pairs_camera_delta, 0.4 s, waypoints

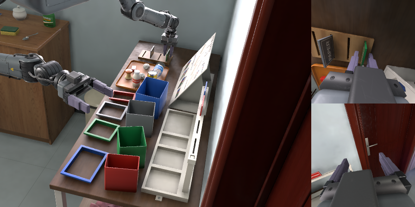R -174 -12 1007, 82 42 -38, -55 46 -70, 94. L 76 -307 2061, -9 80 59, 96 22 -15, 29. Base. Camera 1797, 9 -80 -59

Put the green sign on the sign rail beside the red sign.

R: position x=+0 y=+0 z=+0 | L: position x=-2 y=+10 z=+7 rotation rx=-0.1 ry=-0.3 rz=-0.2 | base forward=+1 left=+0 turn_left=+0.0
